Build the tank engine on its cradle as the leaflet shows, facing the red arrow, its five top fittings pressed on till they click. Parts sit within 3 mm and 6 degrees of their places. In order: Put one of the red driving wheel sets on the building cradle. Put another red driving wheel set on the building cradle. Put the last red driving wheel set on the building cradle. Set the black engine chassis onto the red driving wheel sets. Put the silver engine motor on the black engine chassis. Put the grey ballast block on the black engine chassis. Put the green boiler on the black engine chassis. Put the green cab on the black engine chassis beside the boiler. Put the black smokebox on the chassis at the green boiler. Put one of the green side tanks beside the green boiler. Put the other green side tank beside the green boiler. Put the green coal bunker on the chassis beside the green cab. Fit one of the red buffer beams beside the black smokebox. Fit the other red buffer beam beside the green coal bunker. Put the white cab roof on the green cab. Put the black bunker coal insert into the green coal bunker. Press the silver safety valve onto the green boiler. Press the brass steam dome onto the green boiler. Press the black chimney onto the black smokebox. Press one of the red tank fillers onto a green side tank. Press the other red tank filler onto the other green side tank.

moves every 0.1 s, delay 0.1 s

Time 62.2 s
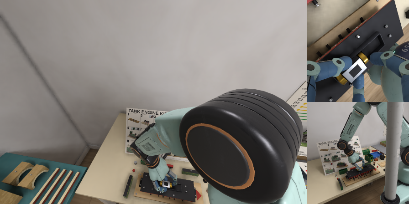C539 R510656289542587475524463410031t500480645i525514647m481513650e520530268

R500501500t500495500m496502499
Rt500496502m498500499
Rt500497503m498500499
Rm499499498
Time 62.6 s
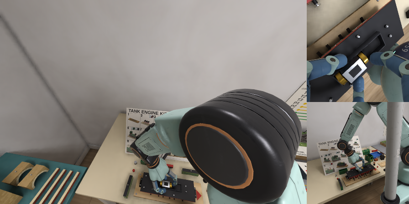C539 R510656289542587475524463410041t500472645i525514647m475515649e520530268

hold
Rm500499498
hold
Rm500500499
hold
R500498500500501500500
R503492499502504500500
R507486498505509499500
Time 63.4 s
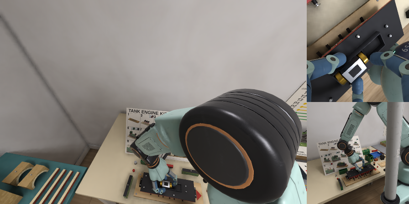C539 R511656289542587475523463410041t500472646i525514647m475514646e521529267

R513483496509518497500
R518484495512525496500
R522488494514530496500
R523492494516533495500
